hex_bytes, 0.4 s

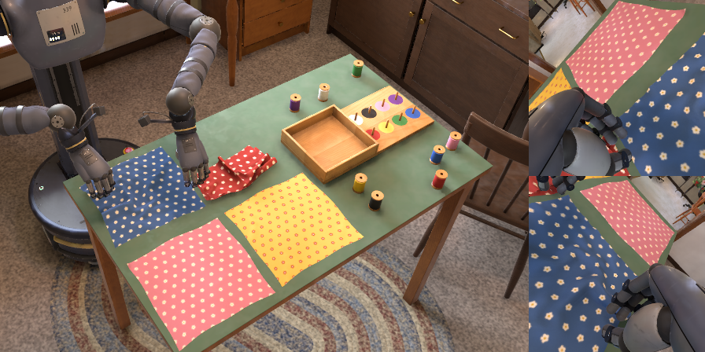R -382 1250 1036, 0 100 0, 74 0 -67, 12, tips 15 34 125, 21 61 126, 4 60 126, -13 60 122, -28 62 110. L -157 1253 1075, -1 100 1, -33 -1 94, 12, tips 15 -33 124, 21 -60 125, 4 -61 125, -13 -61 121, -28 -63 109. Base. Camera 1310, 3 75 66, 100 -4 0

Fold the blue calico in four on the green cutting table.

87C70398880880F84FE0180080080080080080080080080080080080080080080082B63696A8007EE7AADEE800800800800800800800800800800800800800800800800800800
